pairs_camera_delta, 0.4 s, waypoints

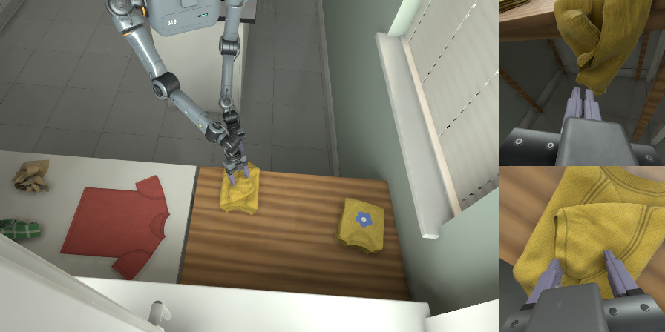R -45 58 1489, 17 75 63, -80 48 -36, 66. L -38 -68 1693, 31 93 -17, -92 34 18, 7. Base. Camera 2093, 5 -53 -84

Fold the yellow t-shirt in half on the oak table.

R: position x=+0 y=+0 z=+0 | L: position x=+0 y=+1 z=+1 grip=+16 | base forward=+0 left=+0 turn_left=+0.0
